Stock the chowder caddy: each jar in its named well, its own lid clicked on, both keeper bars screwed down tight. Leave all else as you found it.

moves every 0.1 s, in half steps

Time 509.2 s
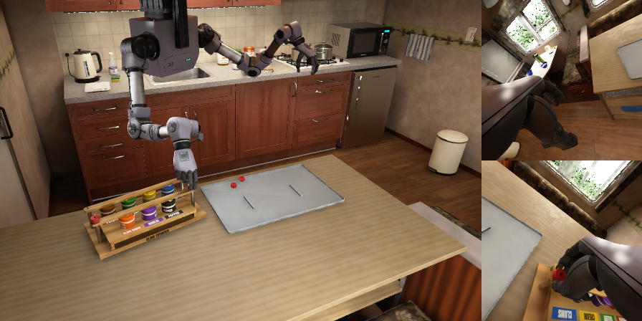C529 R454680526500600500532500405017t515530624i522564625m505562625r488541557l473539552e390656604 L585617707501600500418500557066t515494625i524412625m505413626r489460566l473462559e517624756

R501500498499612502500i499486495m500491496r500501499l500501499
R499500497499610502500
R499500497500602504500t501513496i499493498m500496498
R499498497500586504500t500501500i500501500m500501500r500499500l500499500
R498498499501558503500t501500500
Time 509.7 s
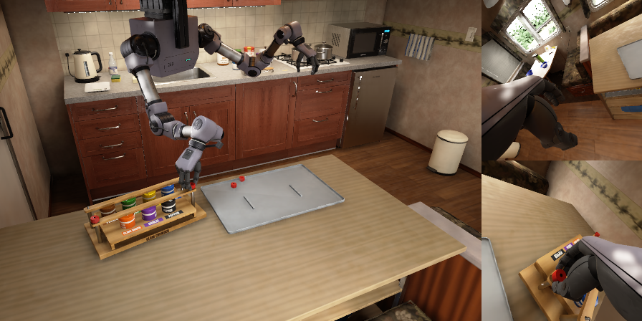C529 R455680526499600500441500419021t515528624i522564625m505562625r488542556l473539551e414651606 L585617707501600500418500557066t515494625i524412625m505413626r489460566l473462559e517624756

R498500499499532502500t501500500i500502500m500501500
R500500500500498500500m500501500
R500500500502464501500t501501499i500502500m500502500
R498502499502432501500t501497499i500505500m500505500r500500501l500500501
R498502499500408500500t500496499m500506500r500499505l500499504
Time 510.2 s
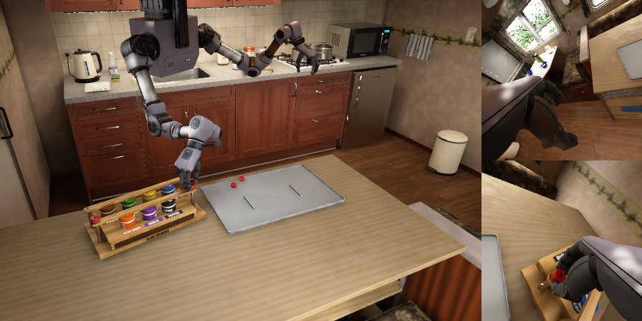C529 R454680526499600500462500408027t516526624i522568625m505566625r488541557l473538552e412653606 L585617707500600500418500557066t515494625i524412625m505413626r489460566l473462559e517624756

R498500499500396500500t499496500r500500507l500499506
R500500500500388500500t499499500r500500507
R500500500501390498500r500500505l500500504
R500500500501390498500
R500498500501388498500l500500502
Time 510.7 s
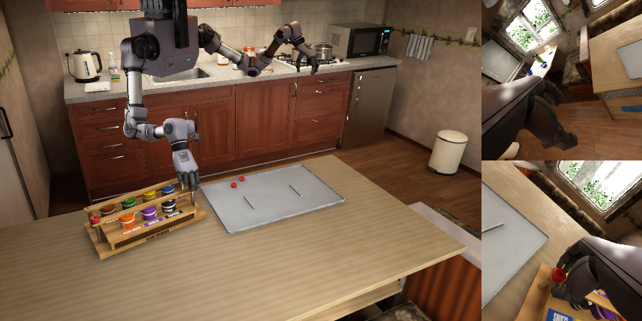C529 R454680526498600499555500417031t515524624i523570625m505570625r489540565l473538559e386655602 L585617707500600500418500557066t515494625i524412625m505413626r489460566l473462559e517624756

R502498501501390498500r500500501
R500498500501388498500
R498500499503390499500
R498498499504390497500
R500498500504388497500
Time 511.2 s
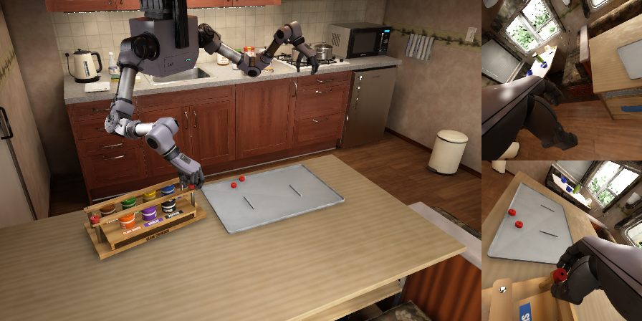C529 R454680526500600499600500500031t515524624i523570625m505570625r489540566l473538559e374643584 L585617707500600500418500557066t515494625i524412625m505413626r489460566l473462559e517624756

R501496498503388499500
R503498499503388499500
R502496501503396499500t500502500i500497500m500497500
R501498503503414499500t500505500i499494500m500494500
R501498503502440501500t500508500i499491500m500491500
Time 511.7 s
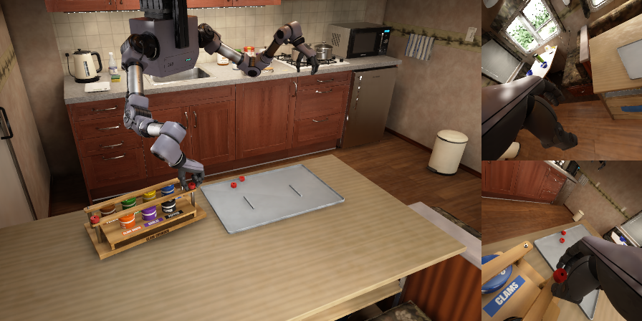C529 R454680526501600499570500572027t515525624i522568625m505567625r489540566l473538559e397633575 L585617707501600500418500557066t515494625i524412625m505413626r489460566l473462559e517624756

R501498503502468501500t500508501i500495500m500496500
R499498502502488501500t500499501i500499500m500502500
Rt501509497i500495498m500496498r500500499l500500499
Rt502520492i499489496m500489495r500500497l500500497
Rt503529488i499484495m500485494
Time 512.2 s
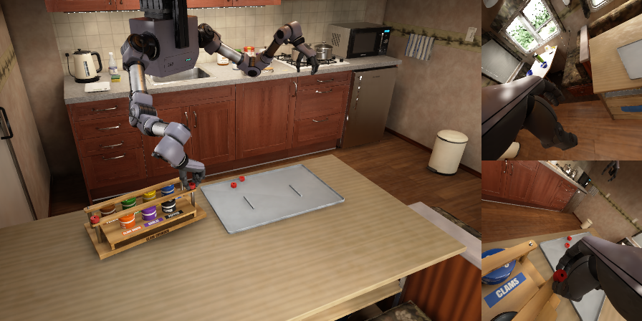C529 R454680526501600500558499581019t515530624i522563625m505563625r489540564l473538558e403630574 L585617707500600500418500557066t515494625i524412625m505413626r489460566l473462559e517624756

Rr500500497
Rt504528489i499484495m500486494r500500497l500500498
Rl500500498
R502498501r500500497l500500498
Rr500501497l500500498
hold
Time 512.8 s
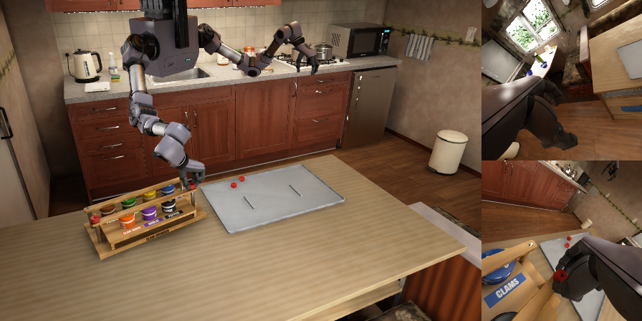C529 R454680526501600500558499581018t514530624i522563625m505562624r489540560l473538555e403630574 L585617707500600500418500557066t515494625i524412625m505413626r489460566l473462559e517624756

Rt504528489i499486495m500488495r500501497l500501498
hold
R500498500500502500500t504526490r500501498l500501498
R500498500498522499500
R500500500498546499500i499487495r500501499l500501499
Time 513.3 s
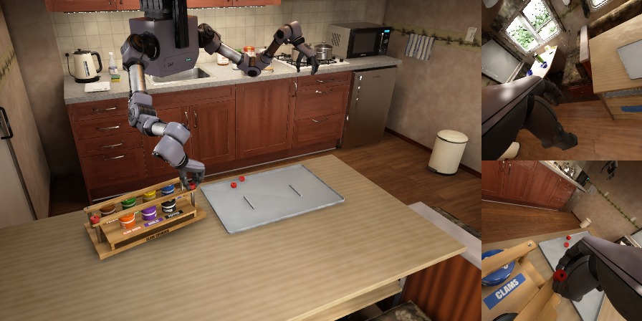C529 R454680526501600500563499578018t515530624i522563625m505562625r488542556l473539552e401632574 L585617707500600500418500557066t515494625i524412625m505413626r489460566l473462559e517624756

R500500500500568500500m500489495
R500498500500582500500l500501499
R500498500500590500500
R500498500500592500500
R500498500501580498500t503527489i499486495m500487495l500501500
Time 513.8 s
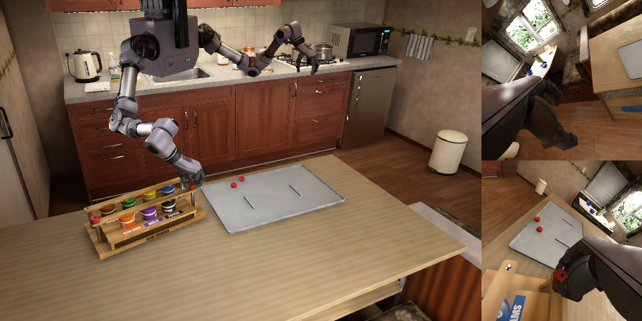C529 R454680527500600499597500526018t515530624i522563625m505563625r488543556l472540551e379640580 L585617707500600500418500557066t515494625i524412625m505413626r489460566l473462559e517624756

R501498498499562497500
R499498497498536499500
Rt504520493i499490497m500490496
R499498497500502500500t504518494i499491497
Rt504521493i499489497m500489496
